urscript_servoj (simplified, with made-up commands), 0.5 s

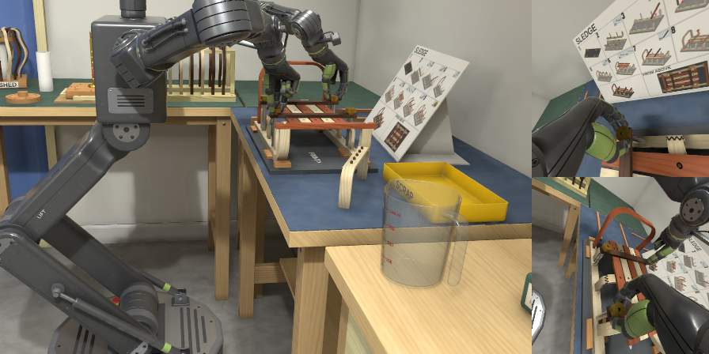R joints 128 56 -117 131 97 -45 19, 372 -115 972, 0 0 -100, 57 82 0, 19, tips 14 30 124, 23 65 125, 6 64 125, -10 43 56, -22 42 51. L joints 107 15 -101 84 70 -88 95, 574 50 973, 0 0 -100, -90 -43 0, 18, tips 14 -30 124, 25 -62 126, 5 -64 125, -10 -43 56, -22 -41 51. Torso joints 341. Base. Camera 107 -1483 1264, 17 93 -33, 99 -17 4
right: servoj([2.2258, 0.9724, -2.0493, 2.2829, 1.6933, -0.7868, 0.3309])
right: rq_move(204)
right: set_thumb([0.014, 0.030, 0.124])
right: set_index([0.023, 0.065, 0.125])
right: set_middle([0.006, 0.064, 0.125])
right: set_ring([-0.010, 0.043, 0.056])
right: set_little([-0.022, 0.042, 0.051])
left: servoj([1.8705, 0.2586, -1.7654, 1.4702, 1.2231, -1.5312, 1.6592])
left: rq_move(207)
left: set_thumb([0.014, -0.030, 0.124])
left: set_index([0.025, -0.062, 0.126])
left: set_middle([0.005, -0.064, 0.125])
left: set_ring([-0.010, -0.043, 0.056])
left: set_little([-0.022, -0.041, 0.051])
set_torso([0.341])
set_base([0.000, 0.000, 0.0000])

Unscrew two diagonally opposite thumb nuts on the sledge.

right: servoj([1.7778, 0.9077, -1.6034, 1.9562, 2.1957, -1.1783, -0.8295])
right: rq_move(244)
right: set_thumb([0.015, 0.042, 0.121])
right: set_index([0.022, 0.057, 0.123])
right: set_middle([0.006, 0.059, 0.123])
right: set_little([-0.021, 0.041, 0.051])
left: servoj([1.8178, -0.0507, -1.7829, 0.9505, 1.3843, -1.9354, 2.1733])
left: rq_move(246)
left: set_thumb([0.018, -0.049, 0.118])
left: set_index([0.022, -0.050, 0.122])
left: set_middle([0.005, -0.053, 0.120])
left: set_little([-0.021, -0.041, 0.051])
set_torso([0.342])
set_base([0.000, 0.000, -0.0001])
